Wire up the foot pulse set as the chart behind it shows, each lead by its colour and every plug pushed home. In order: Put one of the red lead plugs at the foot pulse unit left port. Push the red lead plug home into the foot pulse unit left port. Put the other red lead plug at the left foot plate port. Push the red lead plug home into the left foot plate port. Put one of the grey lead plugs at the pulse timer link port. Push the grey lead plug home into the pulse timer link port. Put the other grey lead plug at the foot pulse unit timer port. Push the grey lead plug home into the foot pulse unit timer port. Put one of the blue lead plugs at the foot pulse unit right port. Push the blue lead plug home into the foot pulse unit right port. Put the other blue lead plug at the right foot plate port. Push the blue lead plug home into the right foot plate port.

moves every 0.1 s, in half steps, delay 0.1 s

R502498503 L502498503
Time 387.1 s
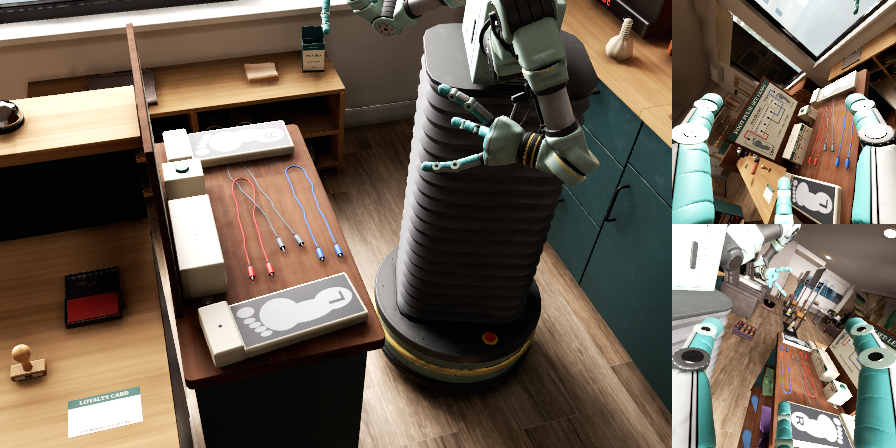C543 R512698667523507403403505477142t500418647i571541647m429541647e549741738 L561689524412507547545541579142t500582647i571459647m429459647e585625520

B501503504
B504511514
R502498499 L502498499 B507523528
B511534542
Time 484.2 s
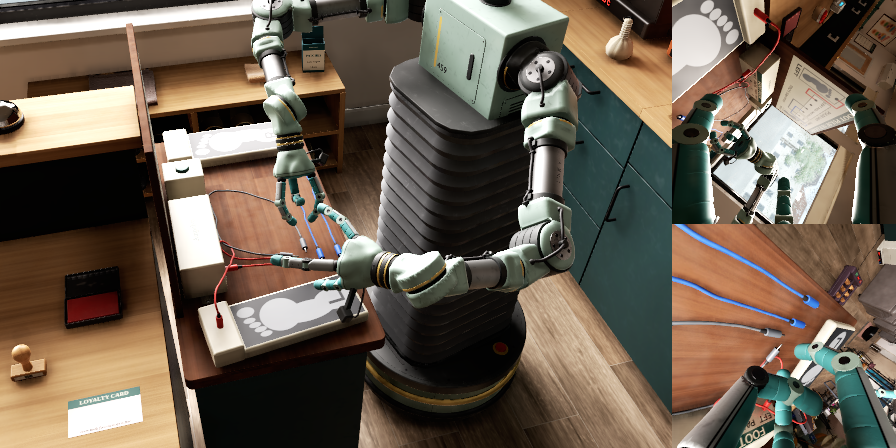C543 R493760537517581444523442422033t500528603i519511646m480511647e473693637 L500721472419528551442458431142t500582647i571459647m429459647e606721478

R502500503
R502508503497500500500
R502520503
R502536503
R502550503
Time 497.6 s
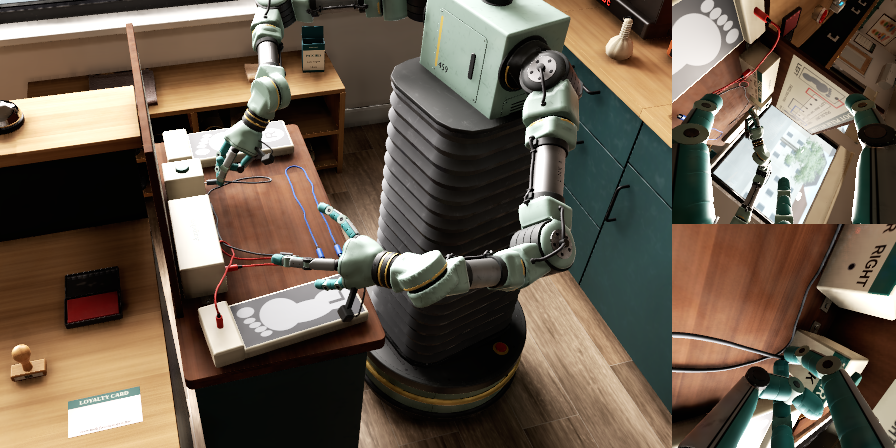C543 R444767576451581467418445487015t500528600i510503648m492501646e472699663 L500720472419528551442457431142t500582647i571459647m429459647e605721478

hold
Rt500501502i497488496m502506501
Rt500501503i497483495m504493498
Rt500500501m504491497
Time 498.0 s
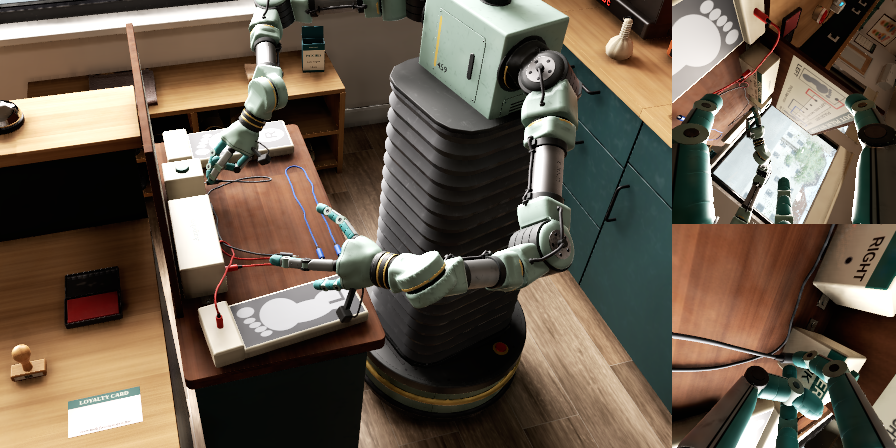C543 R442767576450580468418444488026t500528600i509514648m488515650e472698662 L499721472419528551442458431142t500582647i571459647m429459647e605721478

Rt500499498m503491497
Ri496494497m505489495
R501502504m506488494
R497502502m507490494
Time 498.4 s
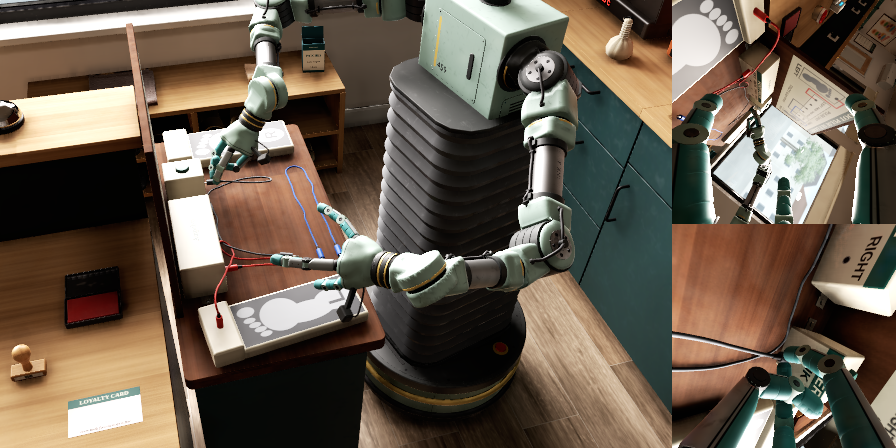C543 R442766576449580467418443488017t500528600i510502646m490505647e472698663 L500721472419528551442457431142t500582647i571459647m429459647e606721478

R497502502m508494495
R498500501t500500501m508500497
hold
R501500502
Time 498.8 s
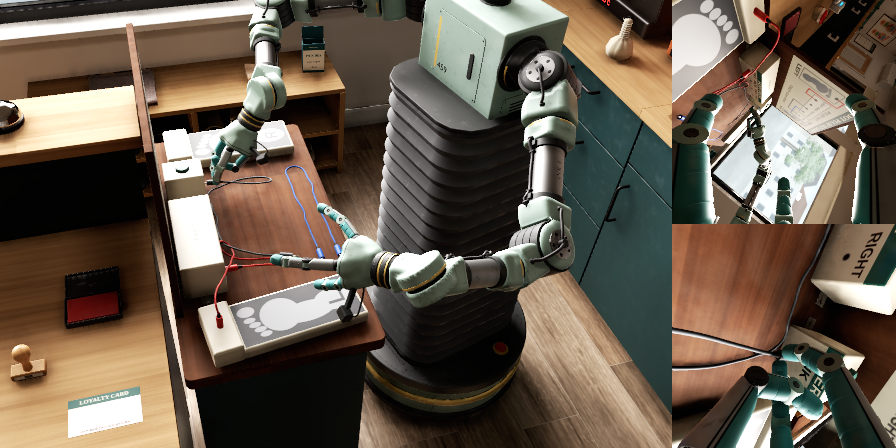C543 R441766576449580468418443488016t500527600i512499646m492499645e472698663 L500721472419528551442457431142t500582647i571459647m429459647e606721478

hold
R501500502
hold
hold
hold
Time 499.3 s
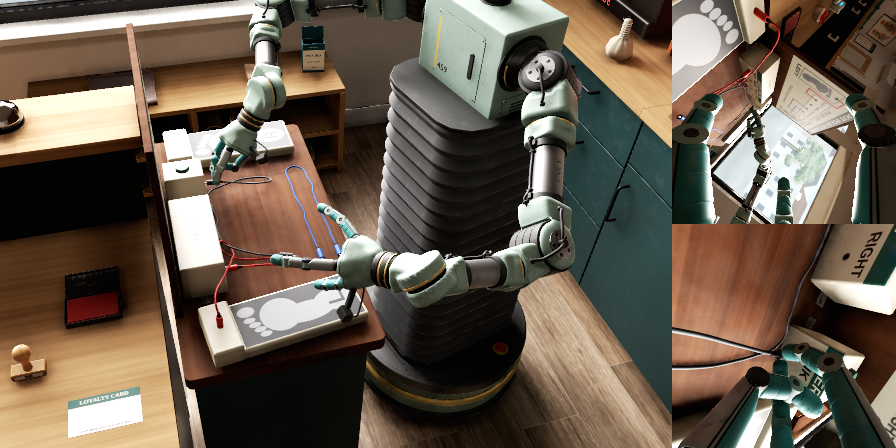C543 R441766576450580468418444488016t500528601i512499646m492500645e472698662 L500721472419528551442457431142t500582647i571459647m429459647e606721478

Rt500500499i507504500m493504500
hold
Rt500501500i507504499
Rt500500501i506505499m493504499
Rt500500502i503506501m494506501
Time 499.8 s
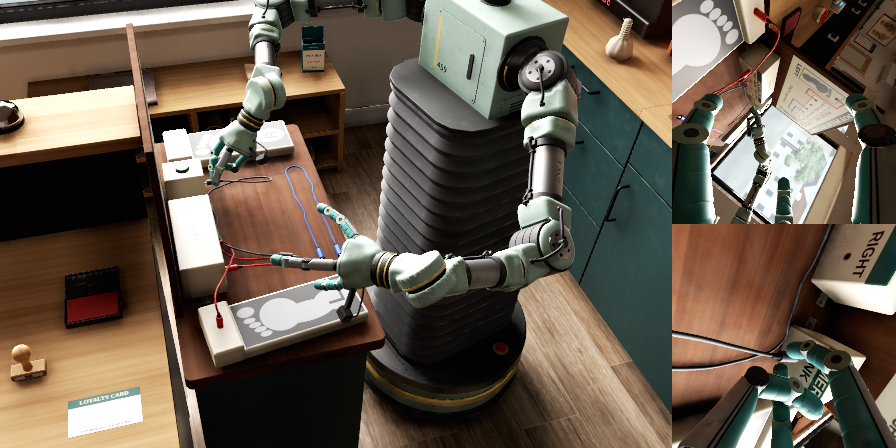C543 R441767576450580468418444488024t500528600i518503646m486503645e472698662 L500721472419528551442458431142t500582647i571459647m429459647e606721478

R502496503t500500502i501506502m496506502
Ri499504501m499504502
Ri498502500m500502501
Ri498501500
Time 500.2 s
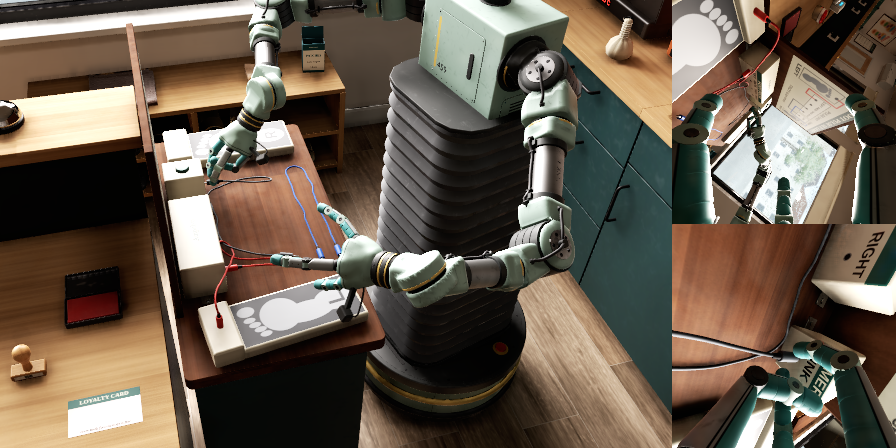C543 R441766576450580468418444488031t500528602i520510646m481509646e472698662 L500721472419528551442457431142t500582647i571459647m429459647e606721478

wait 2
R512500503
R524504505e500500493
R531508505
R529506506
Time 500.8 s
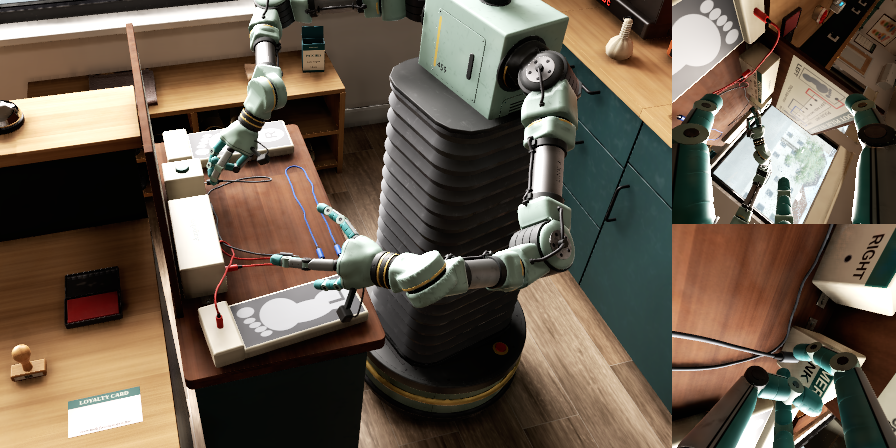C543 R442767576450580468418444488031t500528602i518510646m481510646e472698663 L500721472419528551442458431142t500582647i571459647m429459647e606721478

R522504503
hold
hold
hold
